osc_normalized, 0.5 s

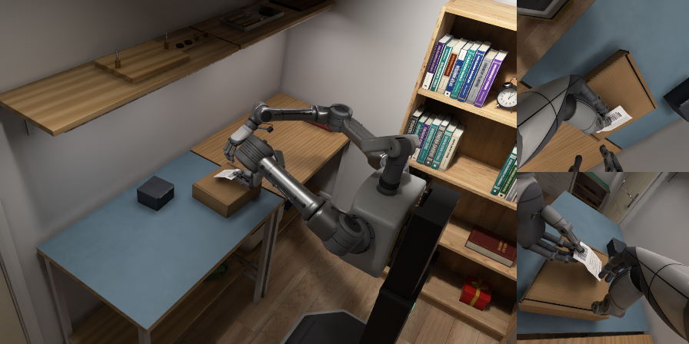R 752 -144 940, 1 3 -100, 34 94 3, 49, tips 13 18 134, 25 83 135, 6 84 135, -11 84 131. L 690 -53 920, 96 -4 -27, 27 -1 96, 0, tips 17 -42 134, 25 -55 136, 7 -55 135, -11 -51 131. Base. Camera -189 1282 2161, 40 -69 -60, -82 -56 10

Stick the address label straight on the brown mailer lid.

[0.065, 0.189, -0.098, -0.020, 0.005, 0.223, 0.04, 0.000, 0.000, 0.000, 0.000, 0.000, 0.000, 0.000, 0.000, 0.000, 0.000, 0.000, 0.000, 0.030, -0.002, -0.054, 0.005, 0.033, 0.015, 1.00, 0.000, 0.000, 0.000, 0.000, 0.000, 0.000, 0.000, 0.000, 0.000, 0.000, 0.000, 0.000, 0.000, 0.000, 0.000]
